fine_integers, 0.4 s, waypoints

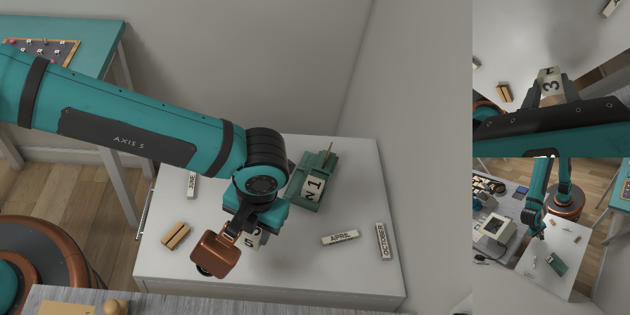R 714 -146 781, 0 0 -100, 74 -68 -1, 39. Camera 587 -503 1475, 16 61 -77, 97 -25 0
71368,-14567,78066,-28728,-12605,49,3880

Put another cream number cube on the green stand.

76180,-11486,83680,-21820,-22546,112,2931
